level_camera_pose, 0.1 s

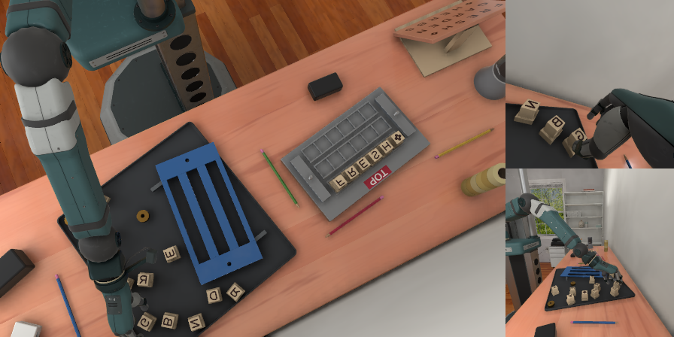R -251 1028 -92, 20 95 -25, -5 -24 -97, 30, tips 15 15 124, 15 78 126, 7 44 75. Base. Camera 1849, 0 97 24, 100 0 0
R437757227520595475495476403030t500500500i500500500m500500500 B500500500

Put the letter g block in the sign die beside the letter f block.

R437757227537590476471486405031i500501500
